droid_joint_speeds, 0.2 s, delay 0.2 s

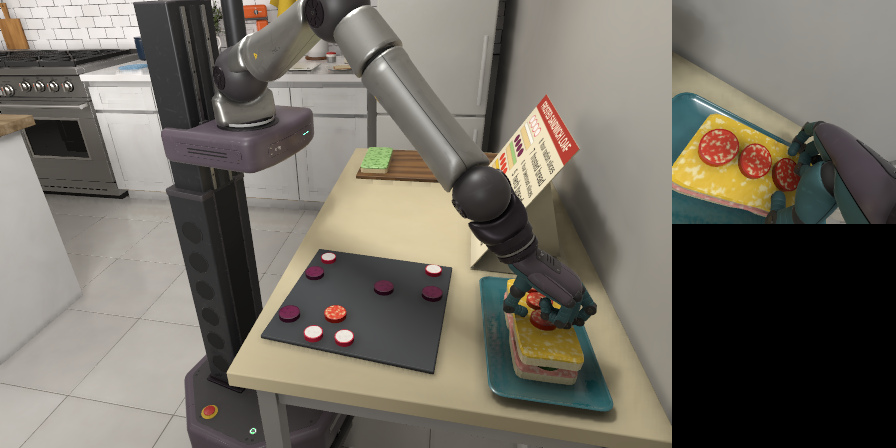R joints 24 68 5 63 38 19 -60, 722 -195 54, 0 0 -100, 100 6 0, 30, tips 16 16 107, 16 78 108, 6 43 74, -10 41 66, -22 39 59. Torso joints 768. Base. Camera 683 -800 522, -40 78 -47, 90 44 -4

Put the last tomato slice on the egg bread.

[0.14, -0.45, 0.07, 0.63, 0.06, -0.24, 0.00, 0.69, 0.000, 0.000, 0.000, 0.000, 0.000, 0.000, 0.000, 0.000, 0.000, 0.000, 0.000, 0.000, 0.000, 0.000, 0.000, 0.000, 0.000, 0.000, 0.00]
